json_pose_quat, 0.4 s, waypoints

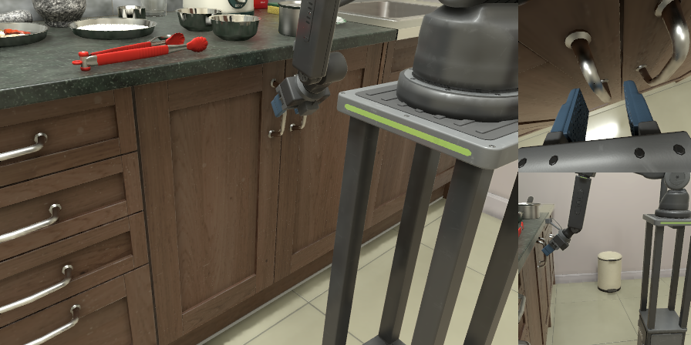R 517 -183 727, 76 -8 -65, -10 -99 0, 44. Camera -259 450 1052, 73 -52 -45, -57 -82 3
{"arm": {"position": [0.517, -0.183, 0.727], "rotation": [0.022, 0.907, -0.047, 0.418], "gripper": 0.044}}

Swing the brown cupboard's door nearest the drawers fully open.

{"arm": {"position": [0.532, -0.185, 0.715], "rotation": [0.021, 0.906, -0.042, 0.421], "gripper": 0.004}}
